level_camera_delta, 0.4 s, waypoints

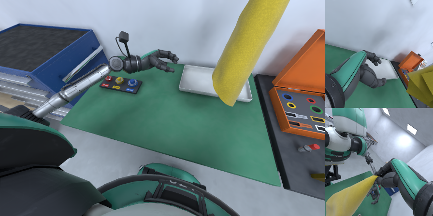R 189 -15 282, -42 90 -12, -86 -44 -27, 0, tips 15 47 123, 25 53 126, 5 38 120, -10 43 56, -22 42 51. L 34 277 398, 92 29 -26, -27 1 -96, 51, tips 15 -14 124, 23 -80 126, 6 -79 125, -10 -40 66, -21 -39 60. Base. Head 16 49. Camera 466, -3 83 55, 100 4 0

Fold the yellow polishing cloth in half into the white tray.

R501500500500500500501t502511496i496488496m500502502r500500500l501499501 L500500499500500500501t500500500i500501500m500500500r500500500l501500499 E499500
